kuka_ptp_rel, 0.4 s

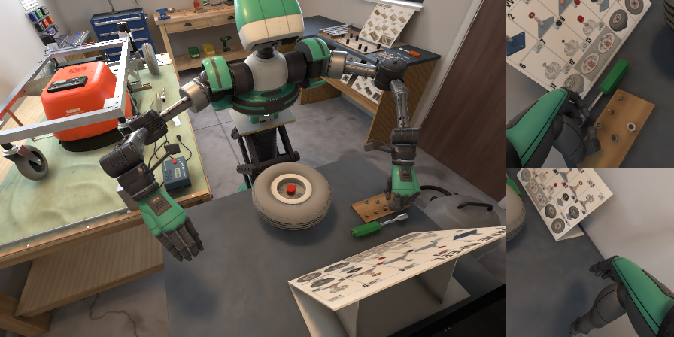R joints 76 65 -44 74 89 -78 -25, 583 -436 194, 0 0 -100, 89 46 0, 95, tips 15 -8 124, 21 102 126, 4 102 125, -12 103 122, -27 100 104. L joints 94 51 -97 87 78 -44 17, 622 195 41, 1 -1 -100, -90 43 -1, 8, tips 18 -30 107, 18 -63 108, 6 -43 74, -10 -39 65, -22 -40 58. Torso joints 232. Base. Camera 939 -349 690, -70 20 -69, 34 94 -7

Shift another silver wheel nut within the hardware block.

R: PTP_REL {A1 -0.03, A2 0.05, A3 0.02, A4 0.04, A5 0.03, A6 0.01, A7 0.00}
R: GRIP(95.4)
L: PTP_REL {A1 0.39, A2 0.02, A3 0.27, A4 0.21, A5 0.16, A6 -0.60, A7 0.07}
L: GRIP(10.6)
L: SET_thumb({thumb_x -1.0, thumb_y 2.9, thumb_z 0.0})
L: SET_index({index_x -1.0, index_y -3.1, index_z 0.1})
L: SET_ring({ring_x 0.0, ring_y -1.1, ring_z 1.1})
